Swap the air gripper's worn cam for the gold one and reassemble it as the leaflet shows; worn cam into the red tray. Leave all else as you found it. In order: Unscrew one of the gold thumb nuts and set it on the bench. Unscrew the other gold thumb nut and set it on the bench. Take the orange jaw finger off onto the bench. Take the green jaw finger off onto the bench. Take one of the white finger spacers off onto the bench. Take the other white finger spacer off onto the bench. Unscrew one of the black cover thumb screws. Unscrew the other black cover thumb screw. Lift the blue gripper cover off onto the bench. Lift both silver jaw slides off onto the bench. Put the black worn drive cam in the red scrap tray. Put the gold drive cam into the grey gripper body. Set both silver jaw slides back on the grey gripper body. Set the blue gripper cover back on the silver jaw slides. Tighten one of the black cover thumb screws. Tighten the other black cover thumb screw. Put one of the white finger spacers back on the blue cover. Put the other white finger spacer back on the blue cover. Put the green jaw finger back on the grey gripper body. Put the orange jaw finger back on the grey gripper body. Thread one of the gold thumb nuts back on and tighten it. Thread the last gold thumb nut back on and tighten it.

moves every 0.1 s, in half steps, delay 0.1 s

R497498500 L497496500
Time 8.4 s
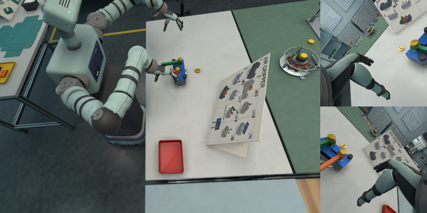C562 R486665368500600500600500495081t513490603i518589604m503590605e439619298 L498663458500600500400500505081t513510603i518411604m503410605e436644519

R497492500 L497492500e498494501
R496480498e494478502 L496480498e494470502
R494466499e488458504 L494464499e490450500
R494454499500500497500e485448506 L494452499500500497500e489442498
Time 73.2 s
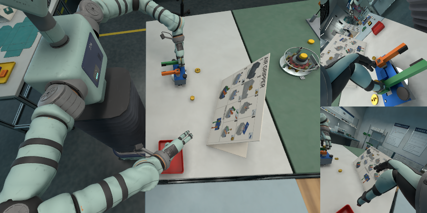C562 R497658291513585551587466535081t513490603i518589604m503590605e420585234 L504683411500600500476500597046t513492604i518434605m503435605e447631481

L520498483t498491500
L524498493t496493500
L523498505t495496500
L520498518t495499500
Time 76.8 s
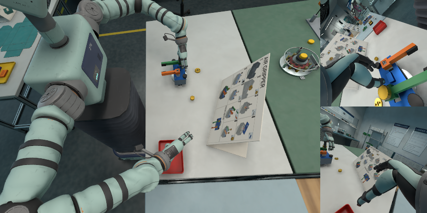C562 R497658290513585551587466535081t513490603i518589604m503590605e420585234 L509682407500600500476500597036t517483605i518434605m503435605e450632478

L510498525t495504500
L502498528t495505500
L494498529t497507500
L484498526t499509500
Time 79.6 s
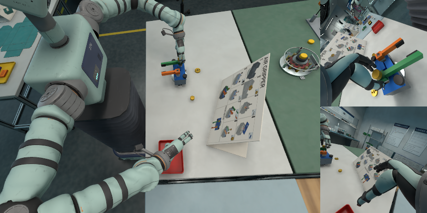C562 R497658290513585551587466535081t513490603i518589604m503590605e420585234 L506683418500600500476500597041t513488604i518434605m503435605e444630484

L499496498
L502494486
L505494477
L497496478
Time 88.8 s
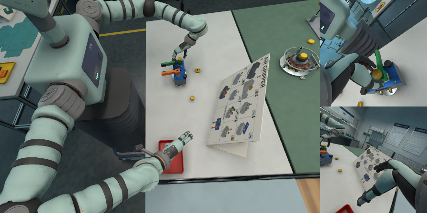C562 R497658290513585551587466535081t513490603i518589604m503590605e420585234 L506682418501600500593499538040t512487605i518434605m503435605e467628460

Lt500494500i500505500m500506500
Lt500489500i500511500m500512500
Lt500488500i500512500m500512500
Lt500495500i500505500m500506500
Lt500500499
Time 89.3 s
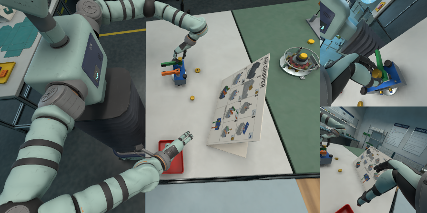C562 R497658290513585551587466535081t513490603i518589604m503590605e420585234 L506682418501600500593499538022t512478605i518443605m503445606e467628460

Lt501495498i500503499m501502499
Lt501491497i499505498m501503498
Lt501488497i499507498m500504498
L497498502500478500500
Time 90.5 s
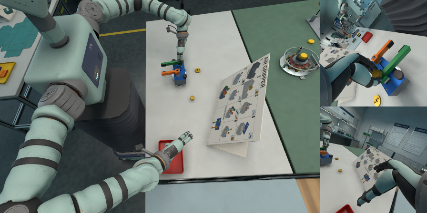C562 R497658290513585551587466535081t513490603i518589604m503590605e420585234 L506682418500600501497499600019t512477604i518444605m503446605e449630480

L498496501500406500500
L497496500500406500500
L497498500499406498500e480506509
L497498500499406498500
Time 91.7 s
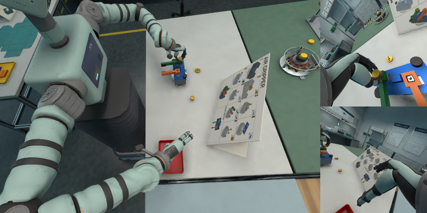C562 R497658290513585551587466535081t513490603i518589604m503590605e420585234 L506682418500600499413500451019t511477604i517445605m503446605e449642474

L497492502
hold
hold
hold
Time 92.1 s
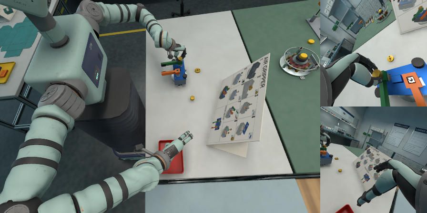C562 R497658290513585551587466535081t513490603i518589604m503590605e420585234 L506682418500600500413500450019t513477605i517444605m503446605e450642472

Lt501495498i500503499m500502499
Lt500501500i501500500m500501500
Li500499500m500499500
Lt500501500i500498500m500498500
Lt500501500i499497500m500497500
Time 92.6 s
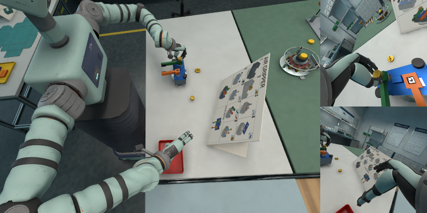C562 R497658290513585551587466535081t513490603i518589604m503590605e420585234 L506681418500600500413500450022t513479605i518443605m503445605e451642472

Lt500503500i500497500m500497500
Lt500504500i500496500m500494500
Li500498500
Lm501497500
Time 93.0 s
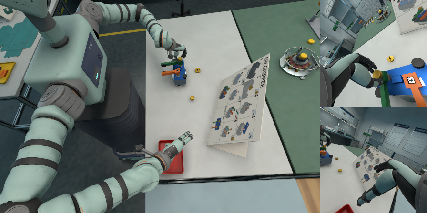C562 R497658290513585551587466535081t513490603i518589604m503590605e420585234 L506681418500600500413500450030t512482605i518439605m503440605e451642472

Li500499500
L498500501500524500500
L497504502500568500500
L497504502500596500500
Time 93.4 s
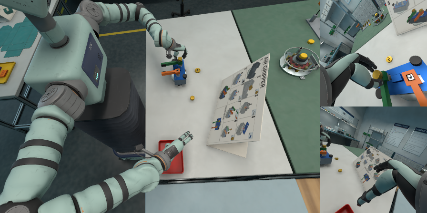C562 R497658290513585551587466535081t513490603i518589604m503590605e420585234 L506682418499600501407500463032t512483605i518438605m504438605e449641474

L497500502499606498500
L497498502497608500500
L497498502498608501500
L498496501498608501500
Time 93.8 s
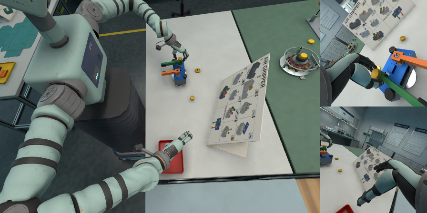C562 R497658291513585551587466535081t513490603i518589604m503590605e420585234 L505683418499600502409499542032t512483605i518438605m504438605e440632485

L501496502498606501500
L501494502497604500500
L500494500497606500500
L499496498498608501500
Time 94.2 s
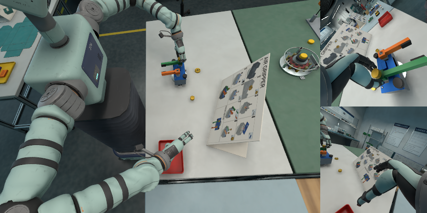C562 R497658290513585551587466535081t513490603i518589604m503590605e420585234 L506683418500600502468498595032t512483605i518438605m504438605e443626486

L497496500498608501500
L497496500498608501500
L497496500501606502500
L497496500503606500500
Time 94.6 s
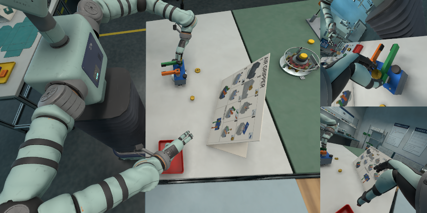C562 R497658291513585551587466535081t513490603i518589604m503590605e420585234 L506683418500600500548500588032t512483605i518438605m504438605e455629475

L498496501502608499500
L498496501502584499500
L498498501503540500500
hold
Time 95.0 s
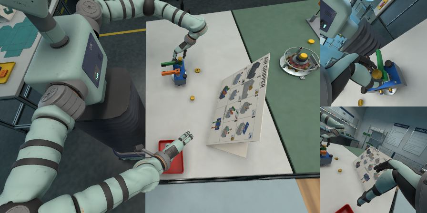C562 R497658290513585551587466535081t513490603i518589604m503590605e420585234 L506682418500600499592500539032t512483605i518438605m504438605e467627461

hold
hold
hold
Lt500496500i500502500m500503500
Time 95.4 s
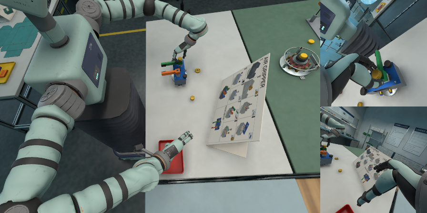C562 R497658290513585551587466535081t513490603i518589604m503590605e420585234 L506682418500600500593500537032t512483605i518438605m504438605e467627460

Lt500494500i500508500m500505500
Lt500494500i500510500m500505500
Lt500495500i500505500m500505500
Lt500499500i500501500
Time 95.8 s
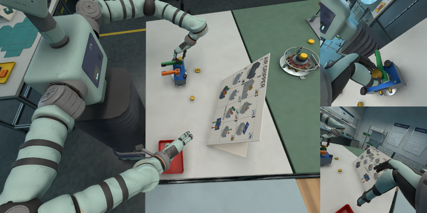C562 R497658290513585551587466535081t513490603i518589604m503590605e420585234 L506682418500600500593500538023t512479605i518444606m504443605e468627460

Lt501495498i500503499m500501499
Lt501490497i500506498m500501499
Lt501491498
L498496501500494500500m500502499
L498496501500460500500
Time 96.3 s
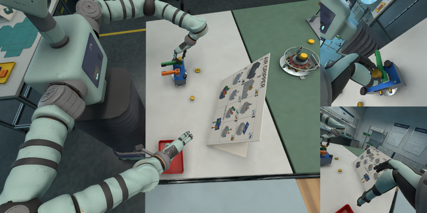C562 R497658290513585551587466535081t513490603i518589604m503590605e420585234 L506683418500600500593500538021t513477604i518444605m504444605e468627460

L497496502499424498500
L497496502499408498500t501492498
L497496502500406500500t502491498i499507499
L497496502500406500500t502490497i499507498m500503499
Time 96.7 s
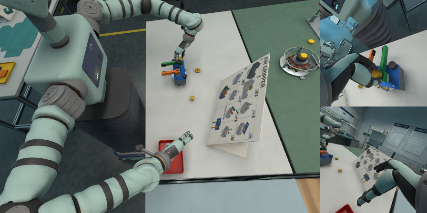C562 R497658290513585551587466535081t513490603i518589604m503590605e420585234 L506682418500600501564499577020t512477604i518445605m503445605e461629469

L498496501499404498500t502489497i499508498
L498496501499404498500
L498496501499406498500e449480546
L497496500499406498500
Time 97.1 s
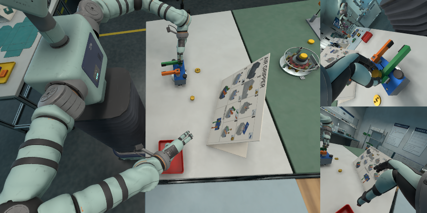C562 R497658290513585551587466535081t513490603i518589604m503590605e420585234 L506682418500600501497499600020t512477604i518445605m503445605e448629481

L497496500499406498500
L497496500499406498500
L497496500499406498500
L499496498499406498500
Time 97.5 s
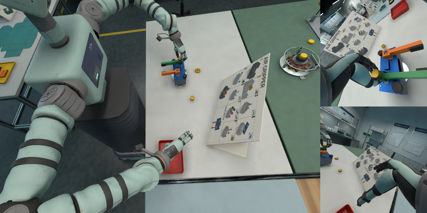C562 R497658290513585551587466535081t513490603i518589604m503590605e420585234 L506682418500600501431499573019t511477604i518445605m503445605e441624487

L499496498499404498500t504489498
L500496500500404500500
L500496500502404499500
L500498500502404499500
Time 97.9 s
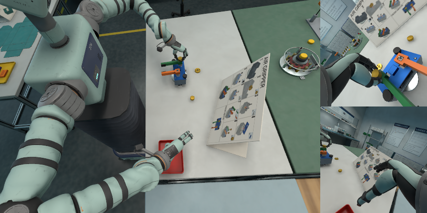C562 R497658291513585551587466535081t513490603i518589604m503590605e420585234 L506682418499600500400500508020t513477605i518445605m503445605e443631484

L498496501502412499500
L498492501503446500500
L498490501503482500500t501489497m500502500
L497494502
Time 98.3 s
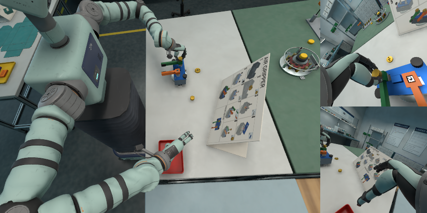C562 R497658290513585551587466535081t513490603i518589604m503590605e420585234 L506682418501600499413500451019t514477605i518445606m503445605e451638474

hold
hold
hold
L501484504500506500500
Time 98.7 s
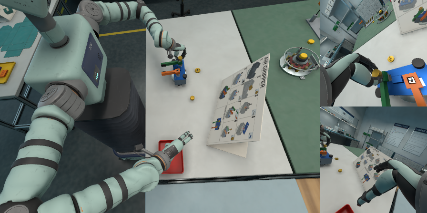C562 R497658290513585551587466535081t513490603i518589604m503590605e420585234 L506681418500600500414501450019t513477605i518445606m503445605e452638473

L505474511500516500500
L515488531500540500500
L526508550498566501500t500490497
L531518561498580501500
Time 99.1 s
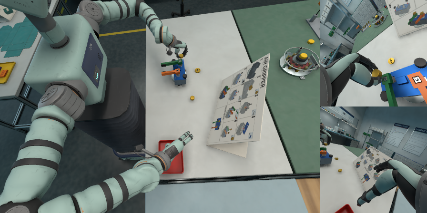C562 R497658290513585551587466535081t513490603i518589604m503590605e420585234 L508679421500600500407500464019t513477605i518445606m503445605e449635478

L535520566500584500500
L535520563499584498500
L536522561499582498500
L533534557499574498500
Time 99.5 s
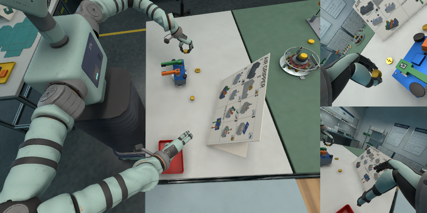C562 R497658291513585551587466535081t513490603i518589604m503590605e420585234 L516684434499600501403498526019t512477604i518445606m503445605e439628488

L529548548498560497500
L516558530499540496500
L506562515500520497500
L501562504502508499500
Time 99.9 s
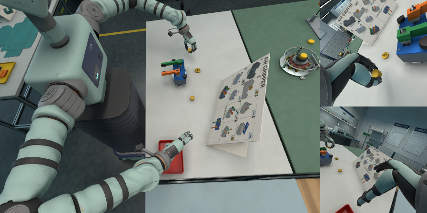C562 R497658290513585551587466535081t513490603i518589604m503590605e420585234 L522695444500600500424500565019t512477604i518445606m503445605e440631486

L498558501
L497548500
L497536500
L498518501
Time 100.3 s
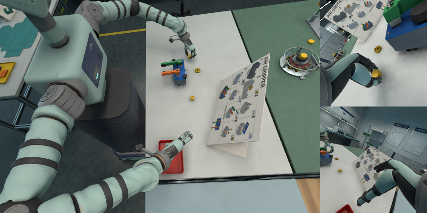C562 R497658291513585551587466535081t513490603i518589604m503590605e420585234 L523708445500600500427500568019t512477604i518445606m503445605e441639481

L497504500
hold
hold
Lt501492498i499507498
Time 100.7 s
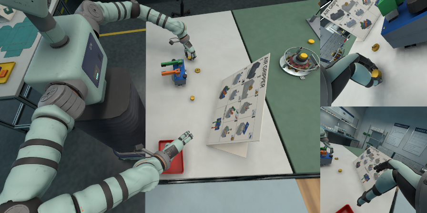C562 R497658290513585551587466535081t513490603i518589604m503590605e420585234 L523711445500600500427500568019t512477604i518445606m503445605e441641480

Lt501497499i500503499m500501499
Lt500501500i500499500m500499500
Lt500501500m500498500
Lt500501500i500498500m500498500
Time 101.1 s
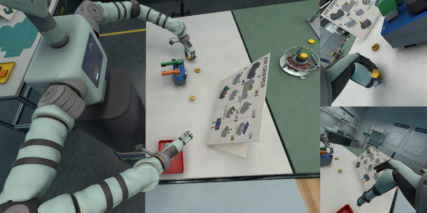C562 R497658290513585551587466535081t513490603i518589604m503590605e420585234 L523711445500600501427500568022t512479604i518444606m503444605e441641480

Lt500502500i500497500m500497500
Lt500505500i500494500m500495500
Lt500507500i500492500m500492500
Lt501506500i500494500
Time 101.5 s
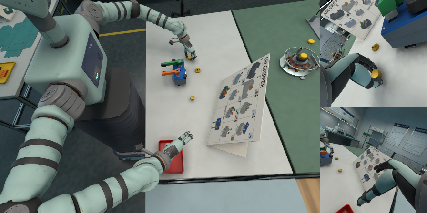C562 R497658290513585551587466535081t513490603i518589604m503590605e420585234 L523711445500600501427500568030t512482604i518439606m503440605e441641480

hold
hold
hold
L498494501
L498480501
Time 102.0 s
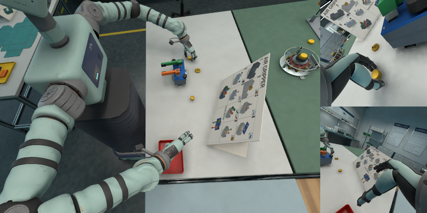C562 R497658290513585551587466535081t513490603i518589604m503590605e420585234 L523711445500600501427500568039t513487604i518435606m503435605e441641480

L497460500
L497438495500502500500
L495424489500506500500
L484426470500516500500
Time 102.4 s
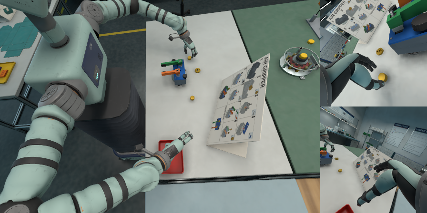C562 R497658291513585551587466535081t513490603i518589604m503590605e420585234 L522701444501600501427500569039t513487604i518435606m503435605e441636483

L471434445498528501500
L464444428498536501500
L459452418500540500500
L459456414498542501500
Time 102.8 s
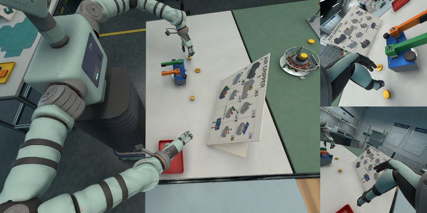C562 R497658291513585551587466535081t513490603i518589604m503590605e420585234 L516687432501600501444500583039t513487604i518435606m503435605e441630486

L459456414498544501500
L456456414498544501500
L456458414498542501500
L459474418500540500500
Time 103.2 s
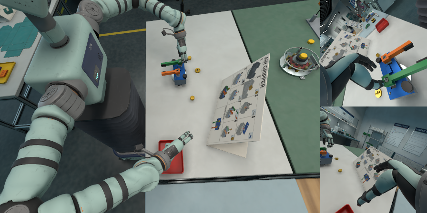C562 R497658290513585551587466535081t513490603i518589604m503590605e420585234 L507678412501600500474500596039t513487604i518435606m503435605e446628483

L466498428500536500500
L479528456498524501500
L490550485
L496552501
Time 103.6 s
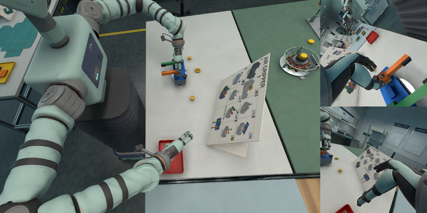C562 R497658290513585551587466535081t513490603i518589604m503590605e420585234 L501681400500600500495500600039t513487604i518435606m503435605e453631476

L498538504
L498520501
hold
hold
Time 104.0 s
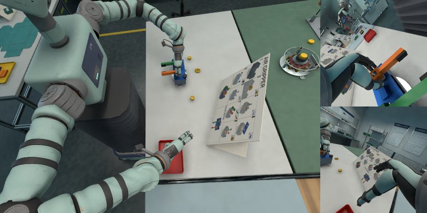C562 R497658291513585551587466535081t513490603i518589604m503590605e420585234 L501688400500600500496500600039t513487604i518435606m503435605e452636475

hold
Lt500497500i500503500m501502500
L498494504t500491500i500508500m501508500
Lt500488500i500512500m500512500
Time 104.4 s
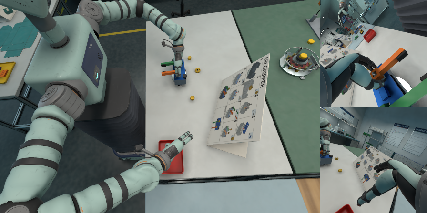C562 R497658290513585551587466535081t513490603i518589604m503590605e420585234 L501688400500600500495500600036t513485604i518436606m503436605e452636475

Lt500497500i500502500m500501500
Lt500493498i500505498m500501499
Lt501487496i499508497m500503498
Lt501485495i499510497m500505498
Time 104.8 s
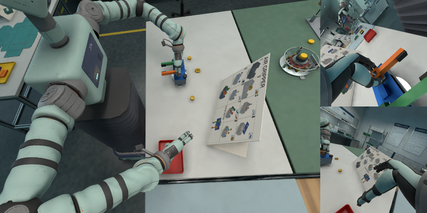C562 R497658290513585551587466535081t513490603i518589604m503590605e420585234 L501688400500600500495500600023t513478604i518443605m504442605e452636475

L497494500t501486496m500504499
L497480500i500511497m500505499
L498462501
L498452501
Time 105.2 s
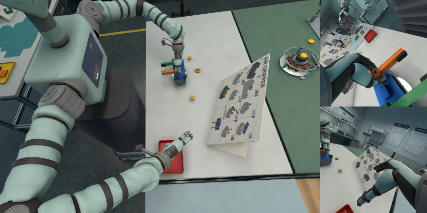C562 R497658290513585551587466535081t513490603i518589604m503590605e420585234 L501685400500600500495500600021t513477604i518443605m503443605e452635475

L498452497500496500500
L499476474501474502500
L501508450500448503500
L503534434500430503500
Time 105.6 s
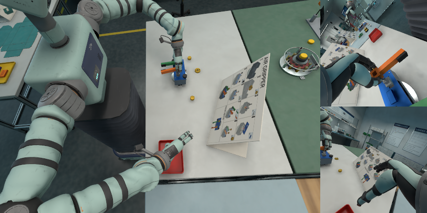C562 R497658290513585551587466535081t513490603i518589604m503590605e420585234 L501679396500600501481499598021t513477604i518444605m503443605e454630476

L504550426500422503500
L503558429496426501500
L502562440496438498500
L499562461499458498500
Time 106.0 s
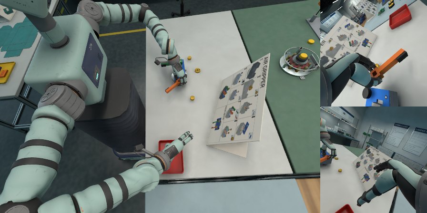C562 R497658290513585551587466535081t513490603i518589604m503590605e420585234 L502691381497600499432499574021t513477604i518444605m503443605e457640467

L498560480499476498500
L497558492499488498500
L498554501
L498544504
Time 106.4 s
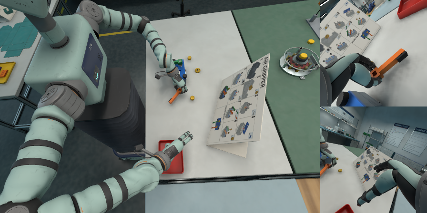C562 R497658290513585551587466535081t513490603i518589604m503590605e420585234 L502704376498600498421500561021t513477604i518444605m503443605e454652459

L497534502
L498518501
hold
hold
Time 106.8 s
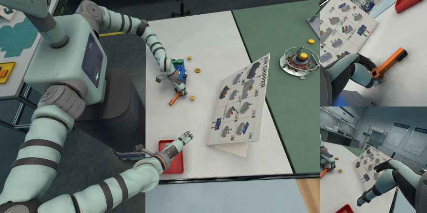C562 R497658290513585551587466535081t513490603i518589604m503590605e420585234 L503711376498600498421500561021t512477604i518444605m503443605e452655457

hold
Lt501489497i499507498m500503499
Lt500496500i500502500m500501500
Lt500501500i500499500m500499500
Lt500501500i500499500
Lt500501500i500498500m500498500
Lt500502500i500498500m500497500
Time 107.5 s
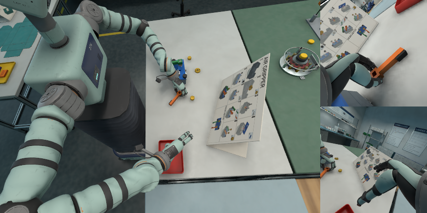C562 R497658290513585551587466535081t513490603i518589604m503590605e420585234 L503711376498600498421500561025t512479604i518442605m503442605e452656457

Lt500506500i500494500m500494500
Lt500506500
Li500496500
Lt501503500i500498500
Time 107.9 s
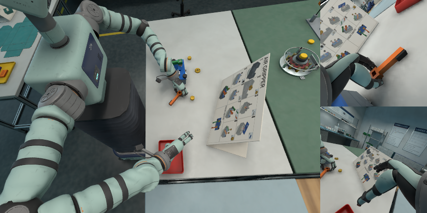C562 R497658290513585551587466535081t513490603i518589604m503590605e420585234 L503711376498600498421500561034t512484604i518437605m503437605e452656457

L497494502
L497476502
L498454501
L498428501m500499500
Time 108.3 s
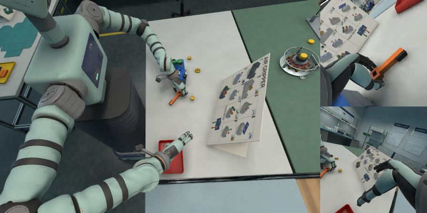C562 R497658290513585551587466535081t513490603i518589604m503590605e420585234 L502709376498600498421500561038t513486604i518435605m503435605e452655458

L498404501
L500394510500506500500
L499396523500514500500
L501422556501532502500
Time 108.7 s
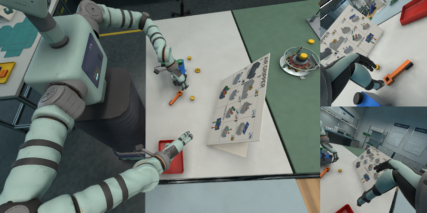C562 R497658290513585551587466535081t513490603i518589604m503590605e420585234 L503690377499600498422500563039t513486604i518435605m503435605e457646462

L504454588503552500500
L505478604502560499500
L506494609502562499500
L507500610499564498500
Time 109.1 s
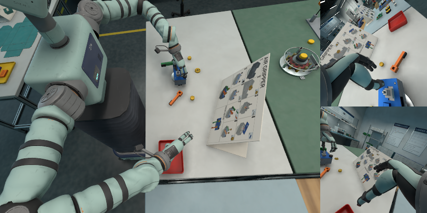C562 R497658290513585551587466535081t513490603i518589604m503590605e420585234 L503679393499600500448499585039t513486604i518435605m503435605e454631476

L506504606499562498500
L505518580499548498500
L503534552500532500500
L500540527502516499500
